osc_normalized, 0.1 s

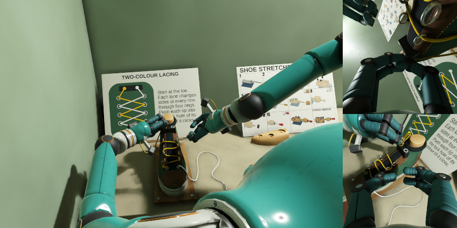R 545 -107 160, 73 37 -57, 55 -82 17, 13, tips 0 -15 129, 12 14 130, -12 14 131. L 638 -57 168, 28 -96 -6, 55 21 -81, 0, tips 0 -1 127, 12 1 130, -12 3 128. Base. Camera -125 320 613, 79 -42 -44, -49 -87 -5

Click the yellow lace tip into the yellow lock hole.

[0.000, 0.000, 0.000, 0.000, 0.000, 0.000, 0.79, 0.000, 0.000, 0.000, 0.000, 0.000, 0.000, 0.000, 0.000, 0.000, 0.000, 0.000, 0.000, 0.000, 0.000, 0.000, 1.00, 0.000, 0.000, 0.000, 0.000, 0.000, 0.000, 0.000, 0.010, -0.005, 0.000, 0.000, 0.000]
